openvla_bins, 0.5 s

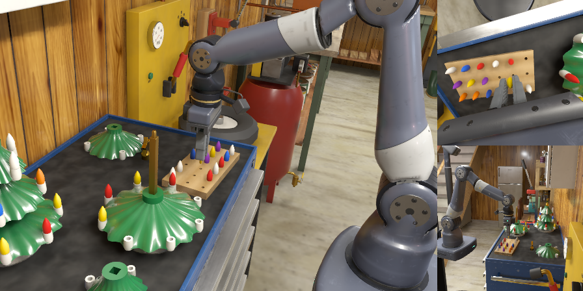R -38 16 940, -9 88 46, -25 43 -87, 12. Base. Camera 529, 9 -88 -46

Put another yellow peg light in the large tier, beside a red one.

129 152 33 128 128 128 18 128 128 128
